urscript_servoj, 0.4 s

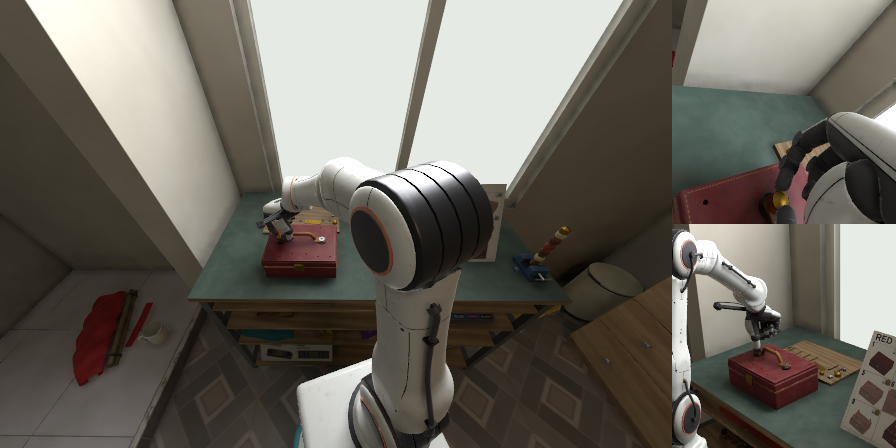R joints -10 8 115 16 24 -37, 629 151 122, 2 1 -100, 93 38 2, 4, tips 18 48 156, 32 83 158, 9 63 99, -14 59 88, -31 58 79. Torso joints 496. Base. Camera 21 132 708, 70 -22 -67, -30 -95 0
servoj([-0.1720, 0.1400, 2.0070, 0.2828, 0.4160, -0.6379])
rq_move(248)
set_thumb([0.018, 0.048, 0.156])
set_index([0.032, 0.083, 0.158])
set_middle([0.009, 0.063, 0.099])
set_ring([-0.014, 0.059, 0.088])
set_little([-0.031, 0.058, 0.079])
set_torso([0.496])
set_base([0.000, 0.000, 0.0000])

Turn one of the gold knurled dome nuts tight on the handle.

servoj([-0.1687, 0.1420, 2.0075, 0.2891, 0.4146, -0.6450])
rq_move(250)
set_thumb([0.024, 0.046, 0.154])
set_index([0.025, 0.083, 0.157])
set_little([-0.030, 0.058, 0.079])
